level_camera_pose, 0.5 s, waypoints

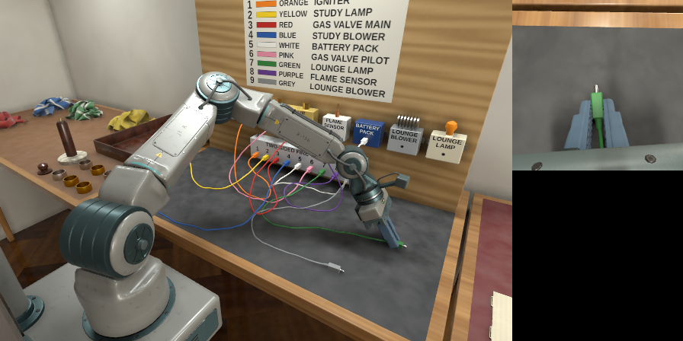R 322 510 602, 48 84 -27, -47 -1 -88, 12. Base. Camera 528, -1 46 89, 100 3 0
R580628400548584473453499412012 B500500500

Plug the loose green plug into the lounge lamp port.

R586602405554584505510500400000
